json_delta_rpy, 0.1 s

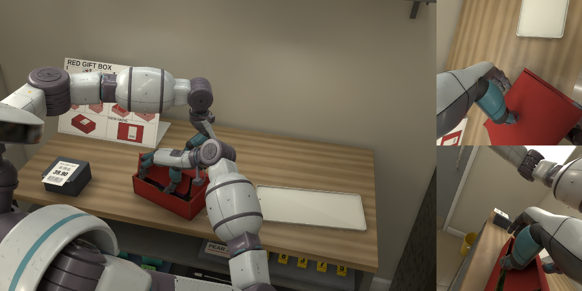R 626 3 118, -5 42 -90, -8 90 43, 70, tips 20 13 153, 30 103 155, 6 103 154. L 772 -37 105, -55 29 -78, -71 34 62, 69, tips 21 -12 153, 30 -100 154, 6 -103 154. Base. Camera -255 -677 1057, 72 38 -59, 48 -88 2

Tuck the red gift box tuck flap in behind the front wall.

{"left": {"grip": 0.56, "index": {"index_x": -0.4, "index_y": -1.9, "index_z": 0.2}}}
